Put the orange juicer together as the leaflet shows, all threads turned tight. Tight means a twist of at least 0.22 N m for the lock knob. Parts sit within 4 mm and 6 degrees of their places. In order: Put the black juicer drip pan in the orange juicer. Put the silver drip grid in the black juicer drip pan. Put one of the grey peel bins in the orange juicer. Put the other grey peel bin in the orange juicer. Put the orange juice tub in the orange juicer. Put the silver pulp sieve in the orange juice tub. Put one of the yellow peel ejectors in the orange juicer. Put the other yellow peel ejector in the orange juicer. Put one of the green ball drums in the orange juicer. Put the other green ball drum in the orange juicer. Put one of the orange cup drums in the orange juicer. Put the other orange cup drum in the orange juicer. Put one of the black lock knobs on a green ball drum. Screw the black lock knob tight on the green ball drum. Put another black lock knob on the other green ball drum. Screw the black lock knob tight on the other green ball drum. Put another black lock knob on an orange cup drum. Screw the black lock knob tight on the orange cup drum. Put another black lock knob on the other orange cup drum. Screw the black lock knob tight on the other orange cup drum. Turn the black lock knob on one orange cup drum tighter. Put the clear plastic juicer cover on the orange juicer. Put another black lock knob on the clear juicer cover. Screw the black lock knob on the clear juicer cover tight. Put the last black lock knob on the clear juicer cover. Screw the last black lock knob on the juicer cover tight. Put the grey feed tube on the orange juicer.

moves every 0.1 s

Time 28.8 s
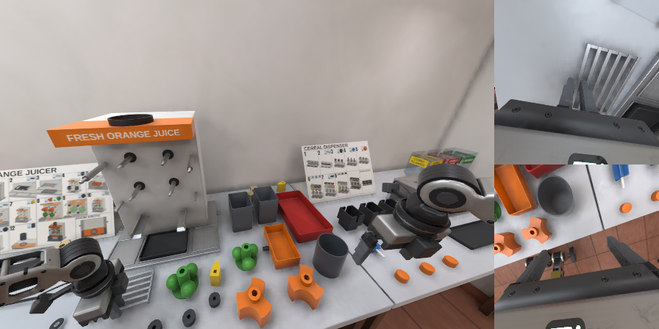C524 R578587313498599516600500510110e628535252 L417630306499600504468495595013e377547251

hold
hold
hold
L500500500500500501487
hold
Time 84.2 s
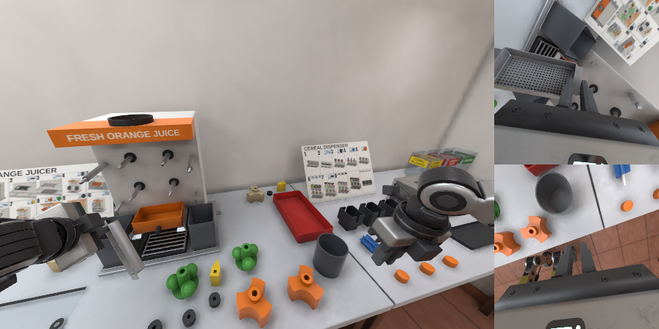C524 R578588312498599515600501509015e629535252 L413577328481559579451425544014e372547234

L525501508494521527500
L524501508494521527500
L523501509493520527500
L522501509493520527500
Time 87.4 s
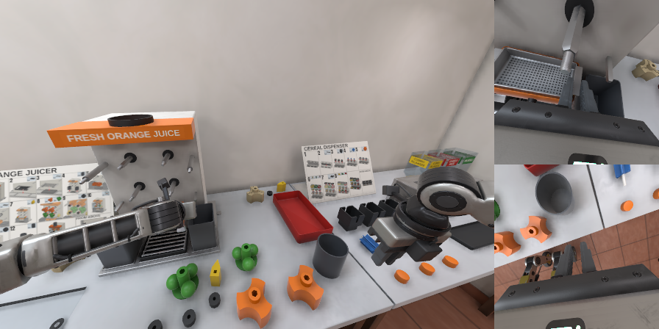C524 R578589312498599515600501509015e629535252 L444595364481559579597500524014e397556276

hold
L500500500500500500524
hold
hold
hold
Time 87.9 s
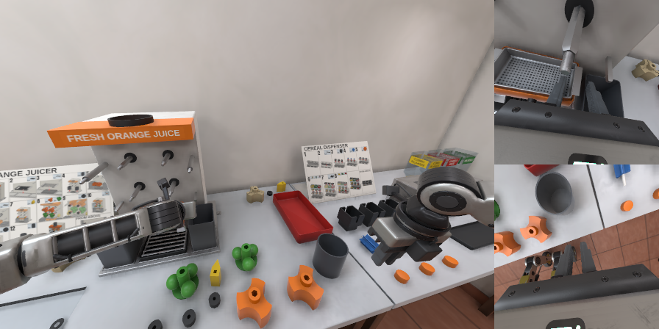C524 R578589312498599515600501509015e629535252 L444595364481559579597500524038e397556277

L500498498
L502490489
L505481479
L510480467499497496500
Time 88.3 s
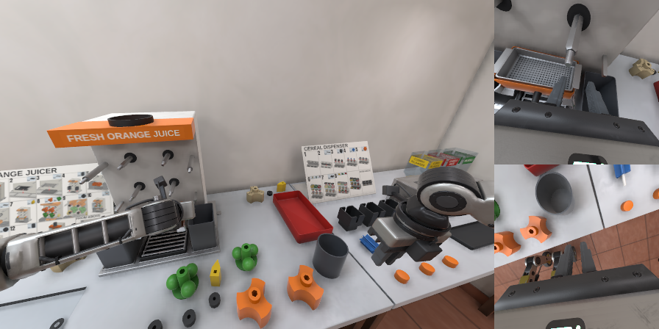C524 R578589312498599515600501509015e629535252 L445590357481559578597500524038e396555275

L513485461498493491500
L514494467497487483500
L514502477496482476500e505507502
L514508485495478474500
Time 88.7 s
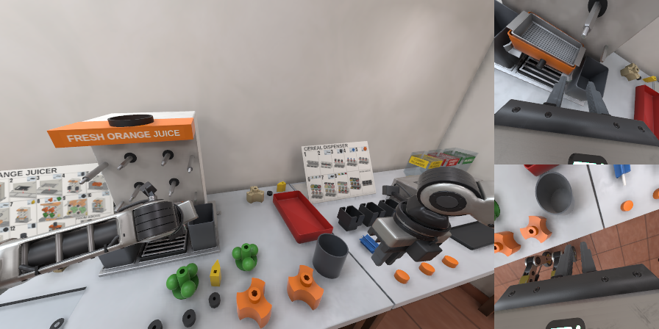C524 R578589312498599515600501509015e629535252 L450588345482566573589479541038e395556274

L513509490495477474500
L512510492495476475500
L511510492494475476500
L512510492494474478500
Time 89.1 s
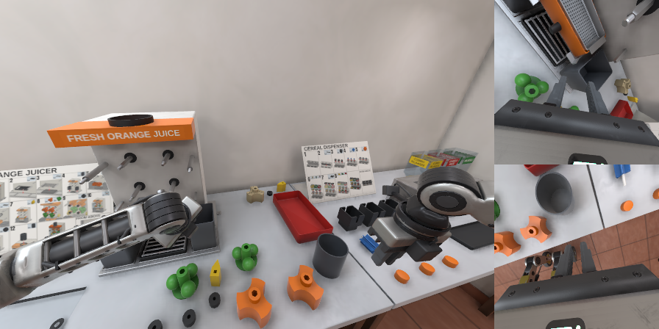C524 R578589312498599515600501509015e629535252 L456592341486579560551454573038e400562276

L512510492494473479500
L512509492494472479500
L511509492494471480500
L511509492494471482500
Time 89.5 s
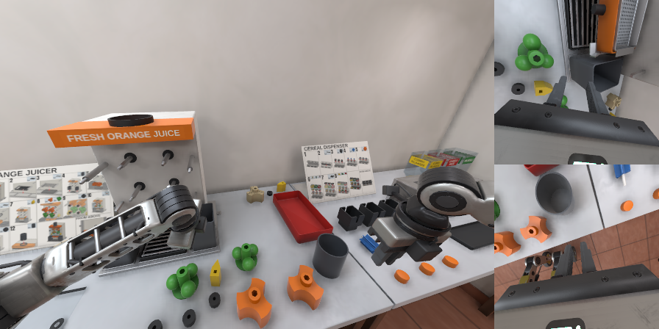C524 R578589312498599515600501509015e629535252 L461596337488588546501453588038e407569278

L512509492493471483500
L512509491493470484500
L512509491493469485500e512504505
L512509492492469487500e505492508
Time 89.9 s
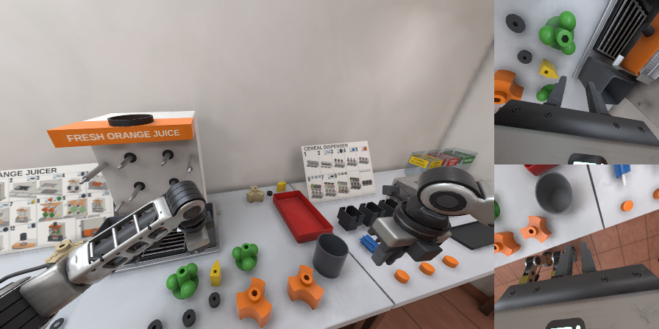C524 R578588312498599515600501509015e629535252 L467600334492594532452468582038e414574279

L512508492492469488500e503488509
L512508491492468489500e503488509
L511508491492467490500e502487509
L511508492491467491500e503486509
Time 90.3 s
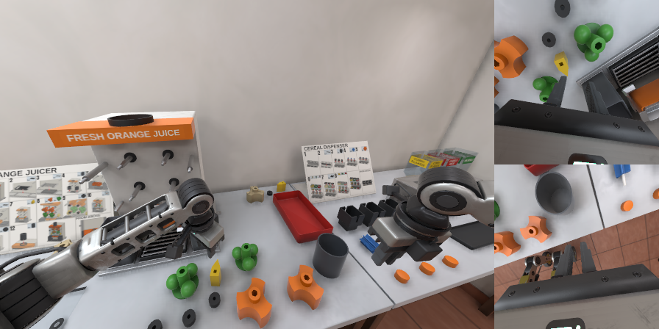C524 R578588312498599515600501509015e629535252 L472604330495598517416487552038e415569283

L512509492491467492500e504488508
L512512492491468494500e508498505
L511515492491470496500e511508501
L507520494493478497500
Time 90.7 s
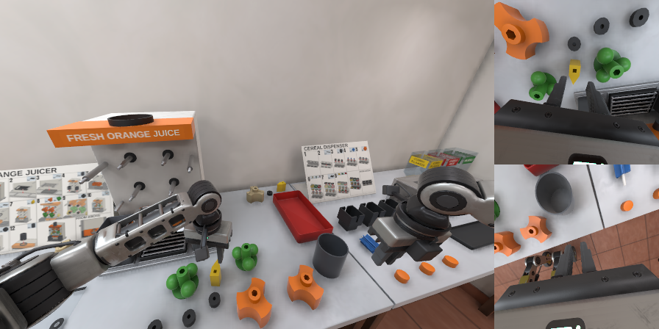C524 R578588312498599515600501509015e629535252 L477609327499600502401499511038e418567285

L504522497496488498500
L502516498499495499500
hold
L500501500
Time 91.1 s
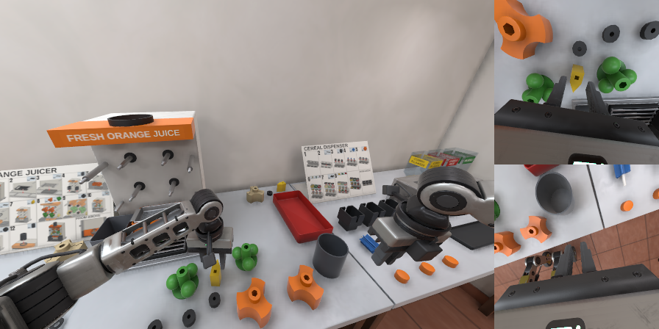C524 R578588312498599515600501509015e629535252 L477615326500600500400500503038e420571284

L499500501500500500500
hold
hold
L500508500
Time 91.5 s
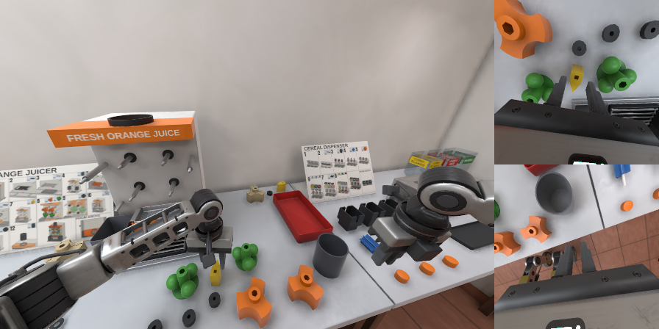C524 R578588312498599515600501509015e629535252 L477615326500600500400500503038e420571284

L499517500
L499520500
L500518501
L500516500
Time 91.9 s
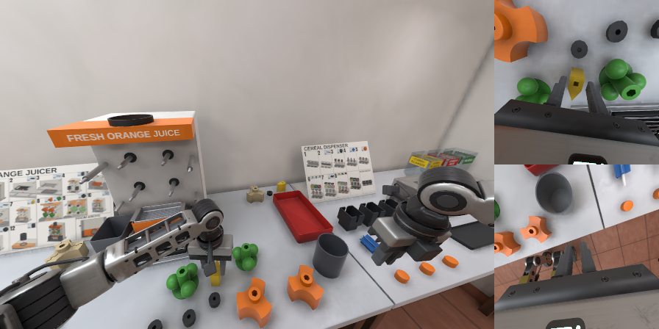C524 R578588312498599515600501509015e629535252 L477623326500600500400500503038e420574282

L500514500
L500509500
hold
L500500500
hold
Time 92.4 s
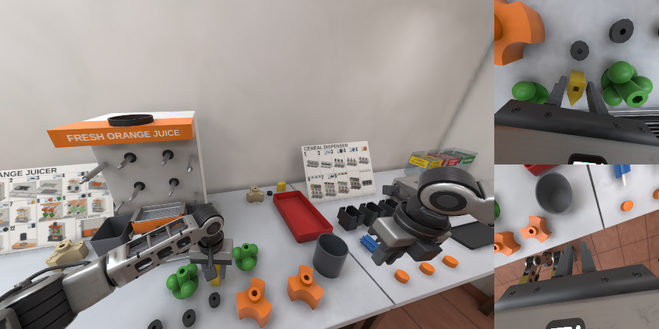C524 R578588312498599515600501509015e629535252 L477626326500600500400500503038e420575281

L500500500500500500462
hold
hold
hold
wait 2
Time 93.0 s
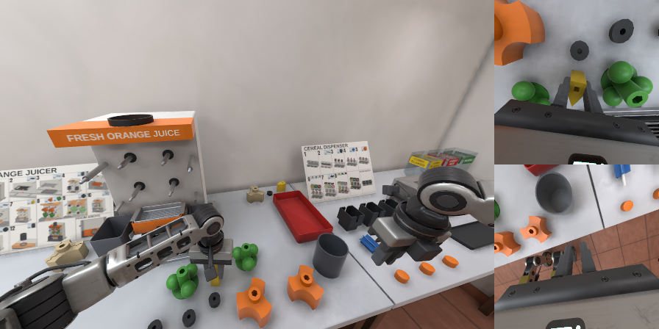C524 R578588312498599515600501509015e629535252 L477626326500600500400500503025e420575281

L499483500
L498466500502500501500
L490458500508499502500
L481459499515497504500
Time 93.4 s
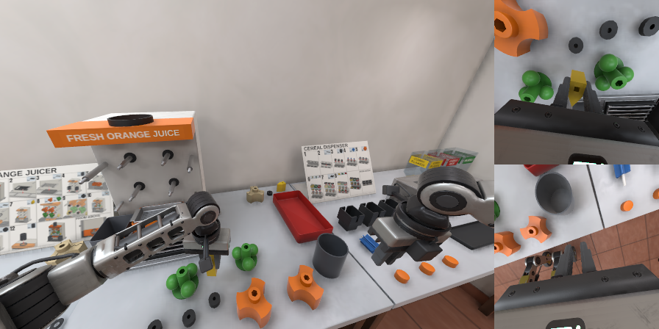C524 R578588312498599515600501509015e628535252 L474612326498600509400498502025e417572282

L470462500523496505500
L462466502529495506500e459487481
L454474504532494505500e454489472
L450480506532495505500e454492464
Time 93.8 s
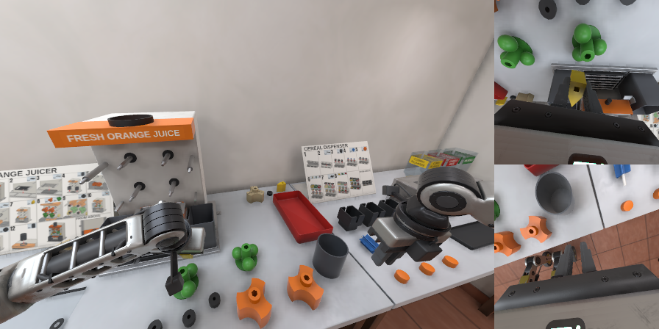C524 R578588312498599515600501509015e629534252 L456599327488586549401491491025e401566274

L448485507531496505500e455493456
L447486508531496504500e459491451
L447487509530496503500e463490448
L447487509529497503500e470487449
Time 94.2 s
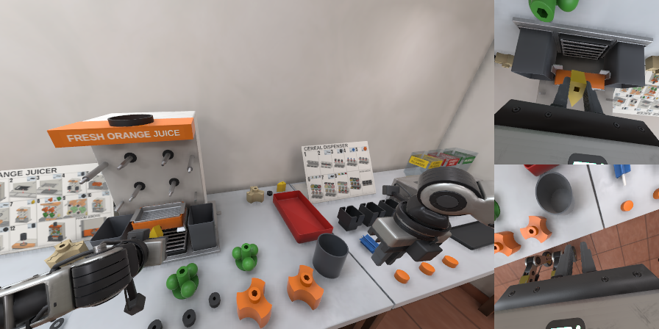C524 R578588312498599515600501509015e629535252 L434593331480556581402492482025e383563254

L448486508529498503500e476483453
L450487507528498503500
L452488507527499502500
L456488508525499502500
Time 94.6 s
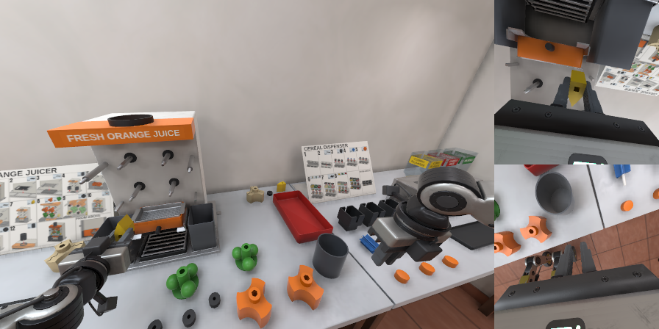C524 R578589312498599515600501509015e629535252 L412588334477519595403497477025e375556236

L462492511520500502500
L468496516515500501500
L476498518509500500500
L484500517
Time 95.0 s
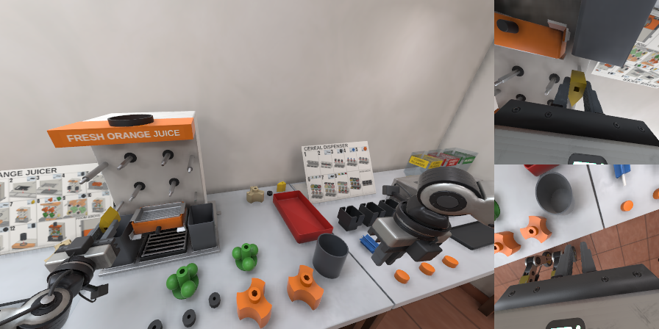C524 R578588312498599515600501509015e629535252 L401587339477501597403500477025e375556233

L491500511501499500500
L497500505
hold
hold
hold
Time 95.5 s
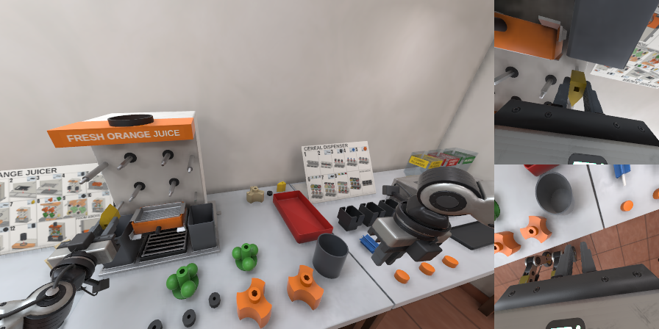C524 R578588312498599515600501509015e629535252 L398587343476500597403500476025e375557234

L499499505
L497499511
L497500512
L497500511
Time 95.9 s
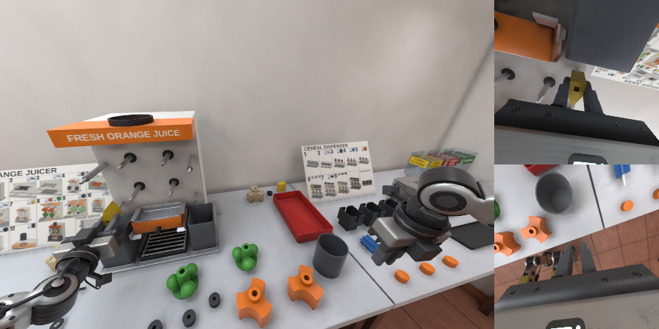C524 R578588312498599515600501509015e629535252 L397587346476500597403500476025e376559236

L496499514
L496499518
L496500519
L496500517
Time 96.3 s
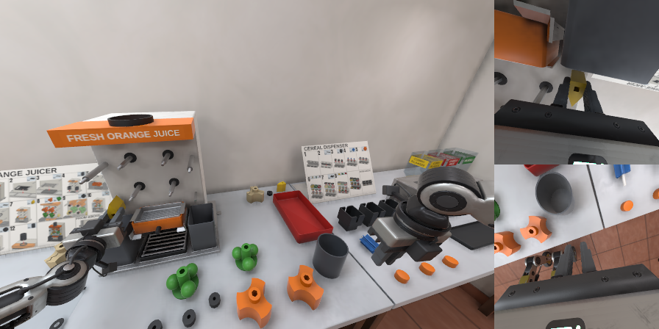C524 R578588312498599515600501509015e629535252 L396587354476500597403500476025e377561240

L497500513e503501510
L498500509
L499500505
hold
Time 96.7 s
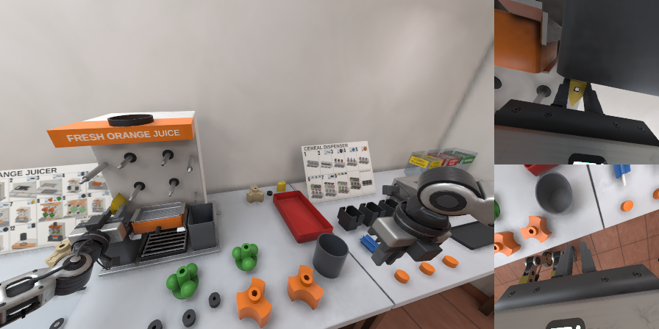C524 R578588312498599515600501509015e629535252 L395587357476500597403500476025e378562243

hold
L500500500500500500511
hold
hold
hold
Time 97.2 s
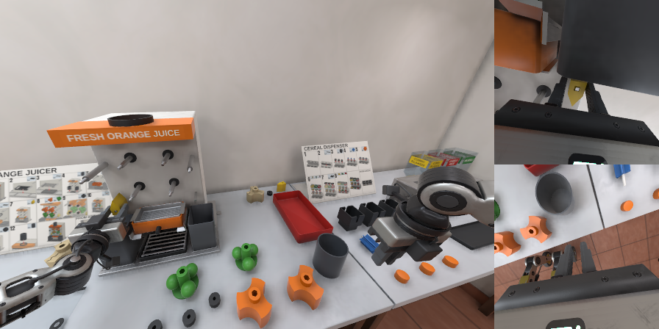C524 R578588312498599515600501509015e629535252 L395587357476500597403500476036e378562243

L501500494
L504499483
L507497471
L509495462498500500500
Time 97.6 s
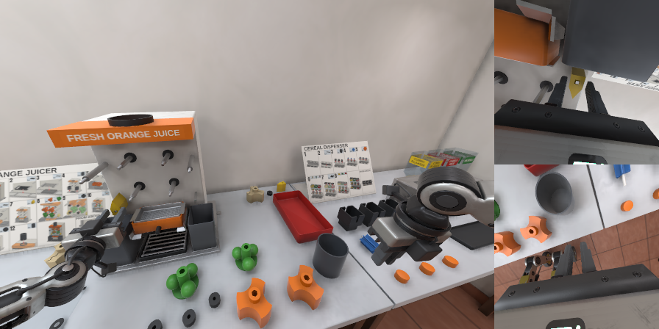C524 R578588312498599515600501509015e629535252 L396586351476500597403500476036e377559239

L509495459491499498500
L509499458479499494500
L508503461471500492500
L508504465470501492500
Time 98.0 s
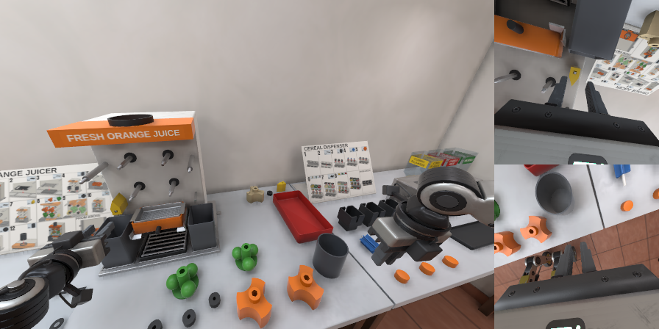C524 R578588312498599515600501509015e629535252 L400586333476527593403501475036e372547228

L508505468470501492500
L508505468470501492500
L508504467470500492500
L508503465469500492500
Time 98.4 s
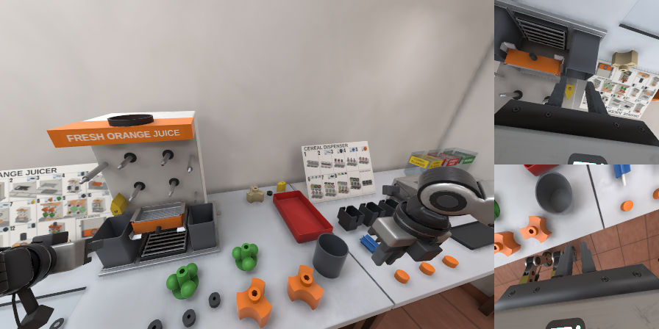C524 R578588312498599515600501509015e629535252 L403588319482566573403501475036e371538222

L509503463467501492500
L509502462466501491500
L509501463468500491500
L507500469473500493500
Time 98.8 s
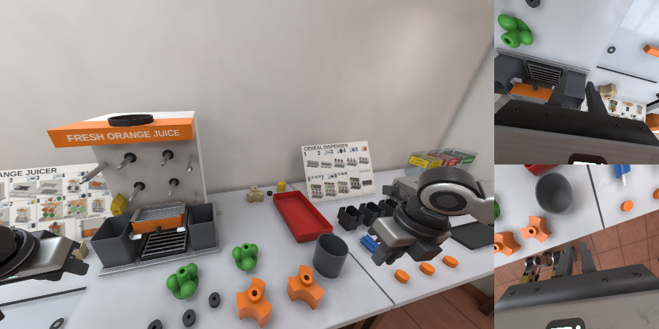C524 R578588312498599515600501509015e629535252 L407588303493594534403502476036e371538224

L505500476480500495500
L503500487488500497500
hold
L500500500
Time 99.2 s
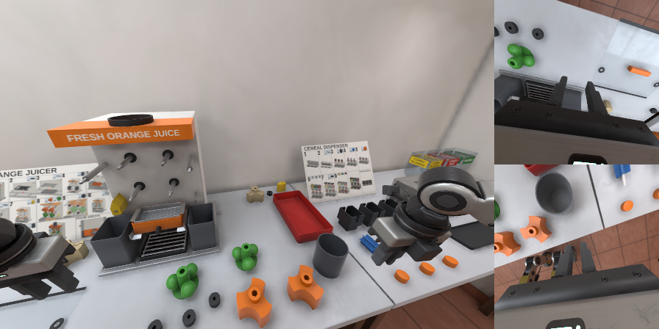C524 R578588312498599515600501509015e629535252 L409588296498599515403502476036e371539227

hold
B499500500
B493500502
B482500506
B468500511
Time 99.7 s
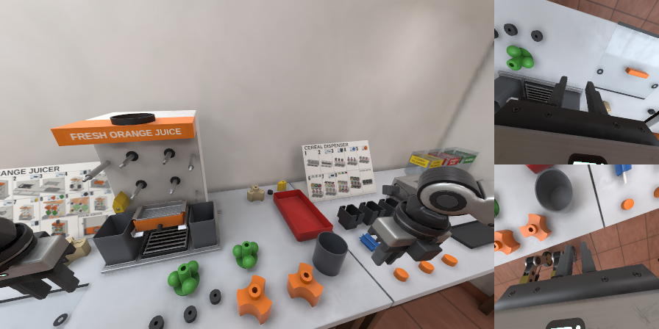C524 R578589312498599515600501509015e629535250 L409588296498599515403502475036e371539225

B455499515
B445499518
B440499519
B439499520
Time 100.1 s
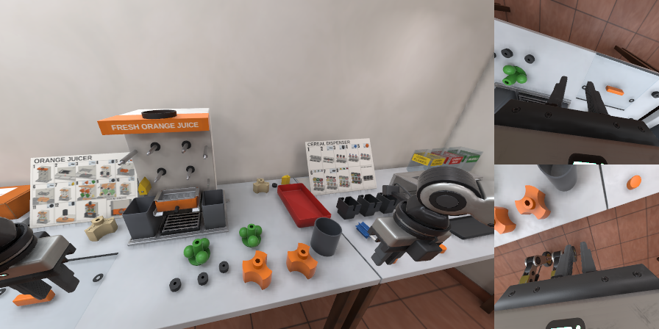C524 R578588312498599515600501509015e629535252 L409588296498599515403502475036e371540227

B440499520
B445499518
B454499515
B466499511
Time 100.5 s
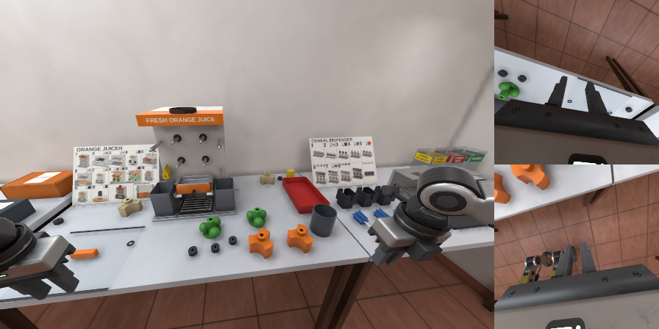C524 R578588313498599515600500509015e629535251 L409588296498599515403502475036e371540225

B479500507
B492500501
B499500490
B501500474
